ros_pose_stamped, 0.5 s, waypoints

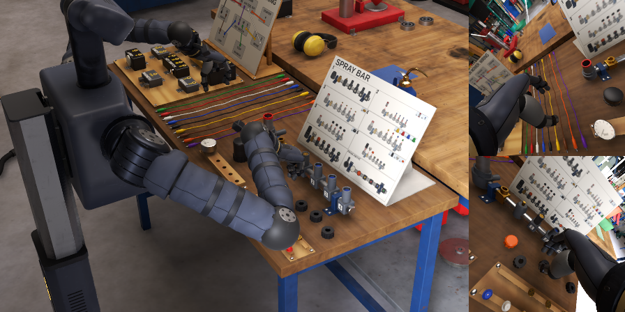R 507 -87 949, 5 1 -100, 99 16 5, 24, tips 14 28 125, 24 66 126, 6 66 126, -9 40 66, -21 39 59. L 496 327 1062, 0 0 -100, -98 -18 0, 60, tips 15 -9 124, 24 -84 125, 6 -85 126, -10 -40 66, -21 -39 60. Base. Camera -232 -1348 1985, 35 76 -55, 89 -45 -5
right_pose: {position: {x: 0.5069, y: -0.0874, z: 0.9491}, orientation: {x: 0.649, y: 0.761, z: 0.020, w: 0.016}}
right_gripper: {position: 0.0236}
right_thumb: {thumb_x: 0.0144, thumb_y: 0.0277, thumb_z: 0.1245}
right_index: {index_x: 0.0238, index_y: 0.0662, index_z: 0.1258}
right_middle: {middle_x: 0.0061, middle_y: 0.0665, middle_z: 0.1255}
right_ring: {ring_x: -0.0095, ring_y: 0.0400, ring_z: 0.0657}
right_little: {little_x: -0.0209, little_y: 0.0390, little_z: 0.0594}
left_pose: {position: {x: 0.4963, y: 0.3271, z: 1.0620}, orientation: {x: -0.769, y: 0.639, z: -0.001, w: 0.000}}
left_gripper: {position: 0.0604}
left_thumb: {thumb_x: 0.0147, thumb_y: -0.0090, thumb_z: 0.1244}
left_index: {index_x: 0.0239, index_y: -0.0840, index_z: 0.1254}
left_middle: {middle_x: 0.0059, middle_y: -0.0846, middle_z: 0.1255}
left_ring: {ring_x: -0.0103, ring_y: -0.0402, ring_z: 0.0662}
left_little: {little_x: -0.0212, little_y: -0.0395, little_z: 0.0598}
base: {forward: 0.0000, left: 0.0000, turn_left: 0.000}

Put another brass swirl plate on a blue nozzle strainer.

right_pose: {position: {x: 0.4493, y: -0.1262, z: 0.8992}, orientation: {x: 0.702, y: 0.712, z: 0.016, w: 0.017}}
right_thumb: {thumb_x: 0.0146, thumb_y: 0.0277, thumb_z: 0.1245}
right_middle: {middle_x: 0.0061, middle_y: 0.0666, middle_z: 0.1255}
right_ring: {ring_x: -0.0095, ring_y: 0.0399, ring_z: 0.0657}
right_little: {little_x: -0.0207, little_y: 0.0391, little_z: 0.0594}
left_pose: {position: {x: 0.4962, y: 0.3272, z: 1.0619}, orientation: {x: -0.769, y: 0.639, z: -0.001, w: 0.001}}
left_gripper: {position: 0.0601}
left_index: {index_x: 0.0239, index_y: -0.0842, index_z: 0.1254}
left_middle: {middle_x: 0.0059, middle_y: -0.0847, middle_z: 0.1255}
left_ring: {ring_x: -0.0103, ring_y: -0.0402, ring_z: 0.0661}
left_little: {little_x: -0.0217, little_y: -0.0393, little_z: 0.0592}
base: {forward: -0.0002, left: 0.0000, turn_left: 0.000}
